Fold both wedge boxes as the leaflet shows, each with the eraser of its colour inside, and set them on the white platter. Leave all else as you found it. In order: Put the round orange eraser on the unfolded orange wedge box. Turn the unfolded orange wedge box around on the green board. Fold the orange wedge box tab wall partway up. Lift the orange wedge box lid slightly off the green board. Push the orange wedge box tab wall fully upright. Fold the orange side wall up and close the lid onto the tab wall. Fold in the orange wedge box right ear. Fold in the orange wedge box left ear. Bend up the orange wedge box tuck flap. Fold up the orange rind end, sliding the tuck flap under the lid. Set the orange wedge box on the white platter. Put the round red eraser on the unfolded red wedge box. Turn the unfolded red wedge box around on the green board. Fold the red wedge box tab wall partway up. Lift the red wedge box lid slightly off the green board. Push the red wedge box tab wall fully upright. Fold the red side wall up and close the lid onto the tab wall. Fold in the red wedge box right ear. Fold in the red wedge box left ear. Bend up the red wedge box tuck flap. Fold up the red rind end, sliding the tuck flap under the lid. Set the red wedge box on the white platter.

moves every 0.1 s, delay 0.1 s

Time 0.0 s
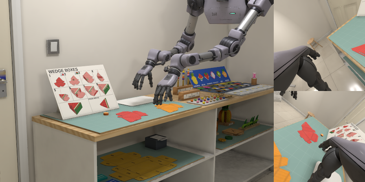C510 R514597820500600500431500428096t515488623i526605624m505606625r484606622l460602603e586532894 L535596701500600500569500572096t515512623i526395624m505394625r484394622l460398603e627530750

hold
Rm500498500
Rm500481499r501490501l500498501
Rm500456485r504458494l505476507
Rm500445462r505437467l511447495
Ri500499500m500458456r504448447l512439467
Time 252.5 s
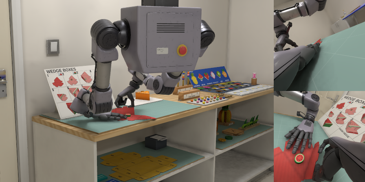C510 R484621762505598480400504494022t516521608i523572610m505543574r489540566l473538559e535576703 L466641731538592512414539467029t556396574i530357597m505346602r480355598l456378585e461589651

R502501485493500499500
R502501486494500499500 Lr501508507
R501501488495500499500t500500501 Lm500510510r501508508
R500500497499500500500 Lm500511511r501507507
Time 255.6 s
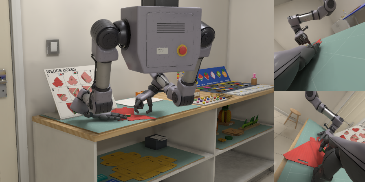C510 R508624753487599494413486454033t515513611i524579612m505543574r489540566l473538559e559589695 L466641731537592512414539466030t556396574i530356597m505346602r480355597l456378585e461589651

R499502499 Li500501500
R499505498 Li500501501
R498508498
R498509497499501499500 Li500499500
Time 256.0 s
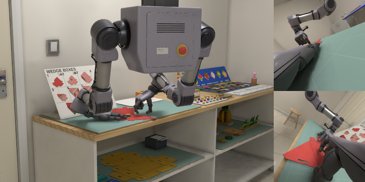C510 R508625753487599494413486454033t515513611i524579612m505543574r489540566l473538559e559589695 L466641731537592511414539466030t556396574i530357596m505346602r480355597l456378585e461589651

R498506497 Li500501502r501508508
R498503497 Li500501501
R497501497
R496501496
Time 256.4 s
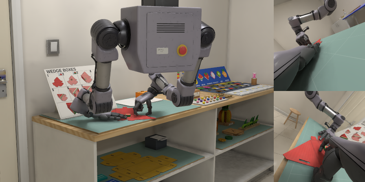C510 R508627752488599493412486454033t515513611i524579612m505543574r489540566l473538559e558590694 L466641731537592511414539466030t556396574i530356597m505346602r480355597l456378585e461589651

R496501496
R497501496 Lm500512512
R497501496
hold
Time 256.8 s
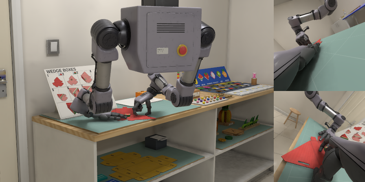C510 R507627751489599494412487454034t515513611i524579612m505543574r489540566l473538559e557590693 L466641731537592511414539466030t556396574i530357596m505346602r480355597l456378585e461589651

R497500497t501501500 Li500501501
R497498497
R497496497t502502500
R497495498 Li500501502r501507508
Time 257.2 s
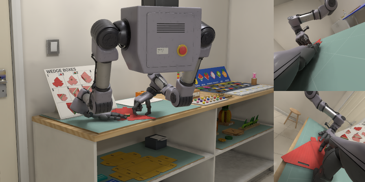C510 R506626751489599493412487454035t515512612i524579612m505543574r489540566l473538559e557590693 L466641731538592512414539466029t556396574i530357597m505347602r480356597l456378585e461589651

R497495498t502503499
R497495498 Li500501501
R497494498t501504498 Li499500500m500512511
R497494499 Lr501506507
